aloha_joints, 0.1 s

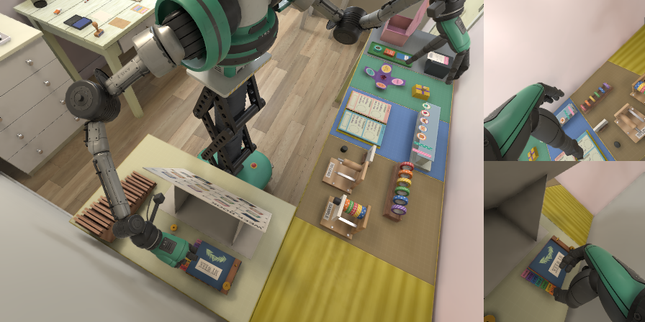R joints -52 55 33 83 112 -42 -69, 259 -578 918, 4 3 -100, 96 28 5, 37, tips 15 21 124, 23 73 125, 6 73 125, -10 41 66, -22 40 59. L joints 57 25 -20 101 31 -110 24, 540 203 1295, 0 0 -100, -100 0 0, 96, tips 15 12 123, 21 -106 124, 4 -106 125, -13 -107 122, -28 -104 102. Torso joints 444. Base. Camera 451 -592 1739, -27 42 -87, 78 62 5
[0.987, 0.429, -0.351, 1.756, 0.538, -1.912, 0.418, 1.00, 0.015, 0.012, 0.123, 0.021, -0.106, 0.124, 0.004, -0.106, 0.125, -0.013, -0.107, 0.122, -0.028, -0.104, 0.102, -0.903, 0.963, 0.575, 1.447, 1.961, -0.736, -1.207, 0.39, 0.015, 0.021, 0.124, 0.023, 0.073, 0.125, 0.006, 0.073, 0.125, -0.010, 0.041, 0.066, -0.022, 0.040, 0.059, 0.444, 0.000, 0.000, 0.000]

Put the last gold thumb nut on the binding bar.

[0.989, 0.428, -0.353, 1.753, 0.536, -1.911, 0.417, 1.00, 0.015, 0.012, 0.123, 0.021, -0.106, 0.124, 0.004, -0.106, 0.125, -0.013, -0.107, 0.122, -0.028, -0.104, 0.102, -0.869, 0.836, 0.607, 1.369, 1.965, -0.859, -1.419, 0.39, 0.015, 0.021, 0.124, 0.023, 0.073, 0.125, 0.006, 0.074, 0.125, -0.010, 0.040, 0.066, -0.022, 0.040, 0.059, 0.444, 0.000, 0.000, 0.000]
